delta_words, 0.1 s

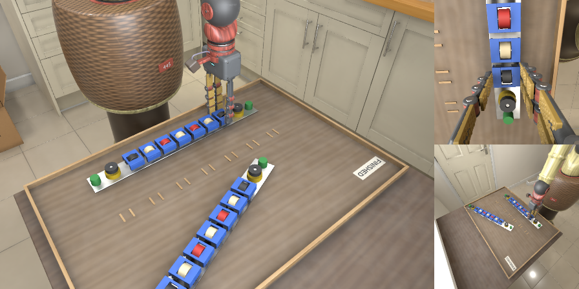R 1 551 737, 0 100 0, -61 -1 79, 44. Base. Camera 599, -1 67 74, 100 2 0

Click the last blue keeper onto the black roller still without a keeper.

R up 2 cw 1 open 10
